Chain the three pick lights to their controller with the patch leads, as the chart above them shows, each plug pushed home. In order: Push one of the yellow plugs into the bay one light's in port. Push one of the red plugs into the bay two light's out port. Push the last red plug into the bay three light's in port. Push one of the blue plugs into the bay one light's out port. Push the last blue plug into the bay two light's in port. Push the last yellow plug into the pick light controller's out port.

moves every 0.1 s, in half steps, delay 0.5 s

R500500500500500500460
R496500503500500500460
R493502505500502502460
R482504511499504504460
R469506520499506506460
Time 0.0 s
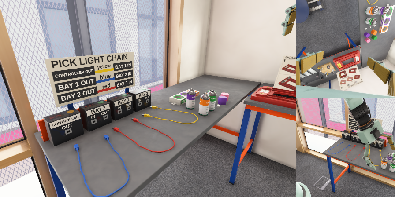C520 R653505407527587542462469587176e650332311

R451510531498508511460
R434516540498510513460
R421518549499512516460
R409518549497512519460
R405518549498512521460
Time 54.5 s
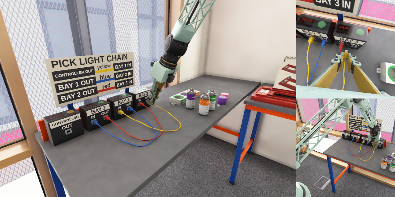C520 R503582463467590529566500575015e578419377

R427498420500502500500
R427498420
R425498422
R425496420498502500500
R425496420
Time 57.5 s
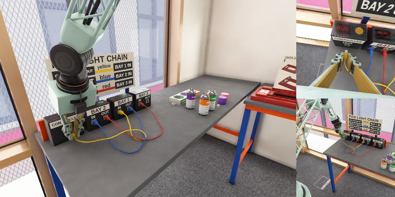C520 R424586385469590530570500571015e529429323

R486500513
R490500512
R488500512
R488500512
R488500512
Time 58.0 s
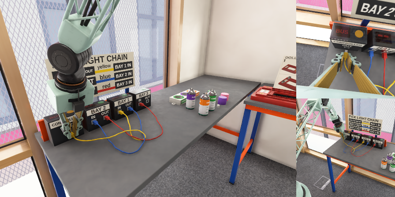C520 R422586388470591530570500571015e528432324

R486500513
R488500512
R488500512
hold
hold
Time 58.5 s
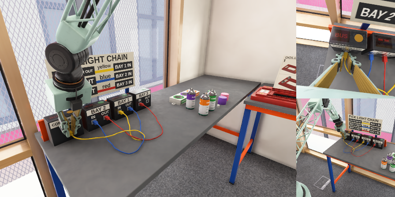C520 R419586391470591530570500571015e527435325

hold
R496500503
R498500500
R500500500
R500500500500500500520
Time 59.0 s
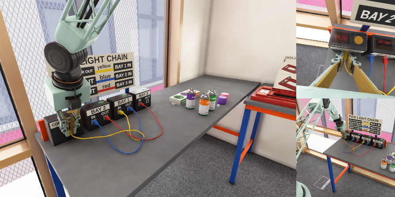C520 R418586392470591529570500571015e527437326

R500498500498500498500
hold
hold
hold
hold
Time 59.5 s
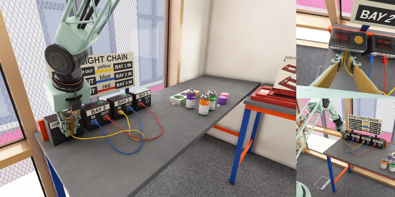C520 R418586392469590531570500571015e527436326

hold
R502496498
R505488495
R510474490
R518462485500500500540
R526450475500500500540
R536442465500500498540
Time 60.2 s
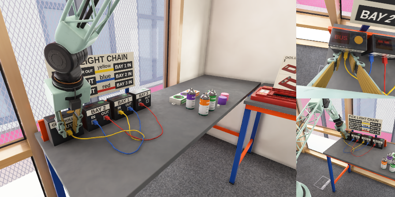C520 R418586392470591530570500571035e527436326

R545438453497500496540
R551438446497500496527
R557440441497500494500
R561438440
R559442443
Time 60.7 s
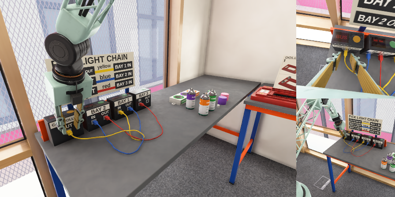C520 R421578389469590530570500571047e530426323

R556448447495502495500
R545458455
R535466467497500492500
R522480478
R512490488
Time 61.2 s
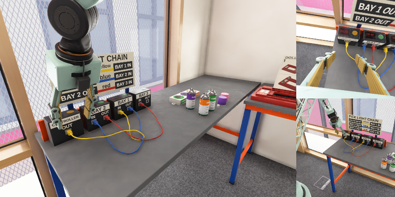C520 R435562375469590530570501571088e538403315

R505498495
hold
hold
hold
hold
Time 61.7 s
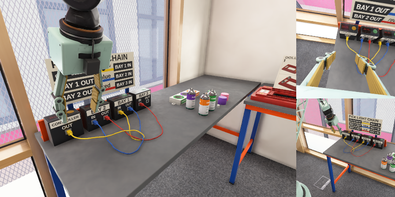C520 R446551364470591529570500571088e546388308

hold
hold
hold
hold
hold
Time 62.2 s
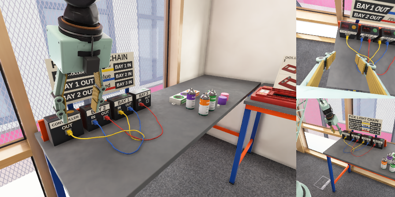C520 R446551364472592528570500571088e546388308

hold
hold
hold
hold
hold
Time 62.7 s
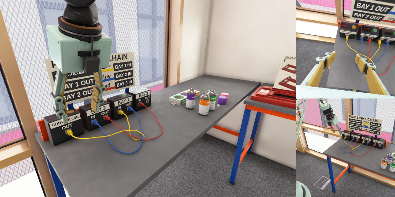C520 R446551364472592528570500571088e546388308

hold
hold
hold
hold
hold
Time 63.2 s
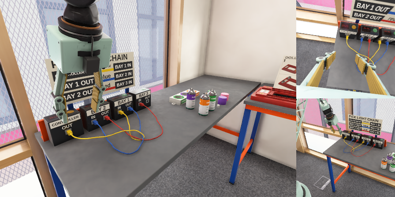C520 R446551364472592528570500571088e546388308

done
